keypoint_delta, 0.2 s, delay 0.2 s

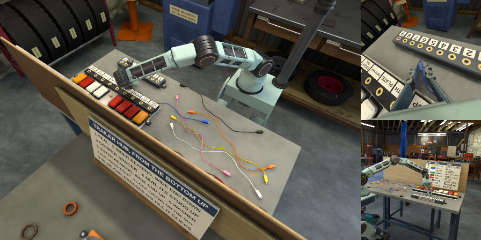R -243 810 857, -7 69 72, 99 0 10, 12. Base. Camera 836, 2 81 59, 100 -3 0

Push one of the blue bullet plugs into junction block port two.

R499490501514502499490502497
